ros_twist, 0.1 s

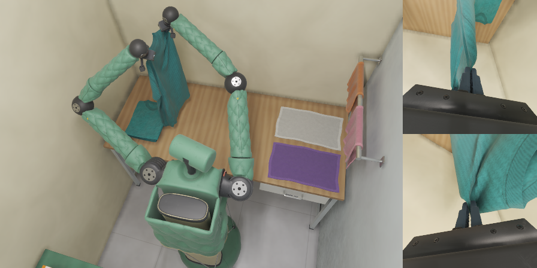R 848 342 1549, 42 39 -82, -68 73 0, 6. L 586 369 1569, 55 18 -82, -3 98 20, 2. Base. Camera -519 -318 2698, 50 21 -84, 24 -97 -10

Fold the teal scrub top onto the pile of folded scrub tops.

right_twist: {linear: {x: -0.033, y: 0.050, z: 0.001}, angular: {x: -0.04, y: 0.04, z: 0.13}}
right_gripper: {position: 0.007}
left_twist: {linear: {x: -0.027, y: 0.029, z: -0.003}, angular: {x: 0.00, y: 0.00, z: 0.11}}
left_gripper: {position: 0.000}
cmd_vel: {linear: {x: 0.004, y: 0.004}, angular: {z: -0.07}}
